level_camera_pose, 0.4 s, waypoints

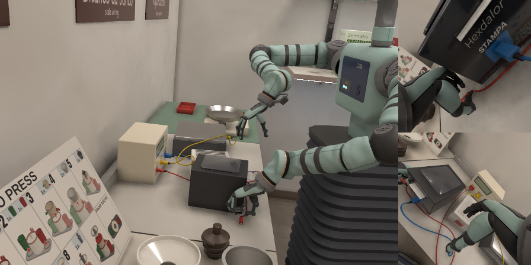R 222 389 1193, 18 98 -8, -98 18 -3, 74, tips 12 -4 105, 18 83 105, 3 83 105. L 173 560 941, -1 100 -9, 100 0 -9, 11, tips 15 -23 91, 14 -56 91, 5 -36 62. Base. Camera 574, 3 31 95, 100 -8 0
R556597548518598492402518497074t500500500i500500500m500500500 L543640485499600491600500491011t500500500i500500500m500500500 B500500500

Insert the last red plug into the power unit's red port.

R556597548518598492402518497073i500499500 L543644485499600491600500491012t500501500
